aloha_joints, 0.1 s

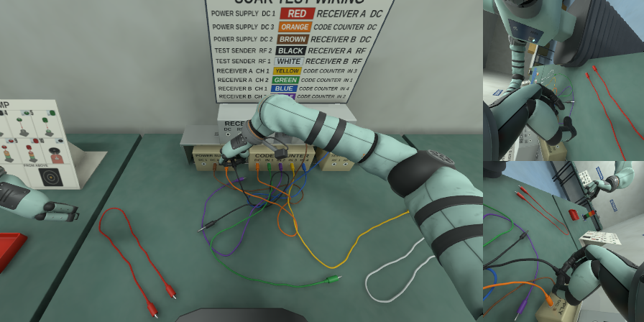R joints 78 36 -57 89 112 -74 -23, 509 25 152, 21 4 -98, -22 98 0, 1, tips 15 29 90, 16 48 92, 6 37 53. L joints 49 122 -58 122 -43 68 38, 334 353 200, 32 -12 -94, 34 94 -1, 8, tips 15 -25 90, 14 -55 92, 5 -36 62. Torso joints 229. Base. Head 0 39. Camera 152 1 553, 68 0 -73, 0 -100 0
[0.861, 2.127, -1.011, 2.129, -0.753, 1.191, 0.655, 0.10, 0.015, -0.025, 0.090, 0.014, -0.055, 0.092, 0.005, -0.036, 0.062, 1.357, 0.629, -1.001, 1.557, 1.963, -1.295, -0.409, 0.01, 0.015, 0.029, 0.090, 0.016, 0.048, 0.092, 0.006, 0.037, 0.053, 0.229, 0.000, 0.000, 0.000, 0.000, 0.681]

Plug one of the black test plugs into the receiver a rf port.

[0.861, 2.126, -1.011, 2.129, -0.754, 1.192, 0.656, 0.11, 0.014, -0.025, 0.090, 0.014, -0.054, 0.092, 0.005, -0.037, 0.062, 1.388, 0.658, -1.002, 1.524, 1.951, -1.284, -0.302, 0.00, 0.018, 0.048, 0.078, 0.020, 0.029, 0.077, 0.006, 0.037, 0.052, 0.229, 0.000, 0.000, 0.000, 0.001, 0.681]
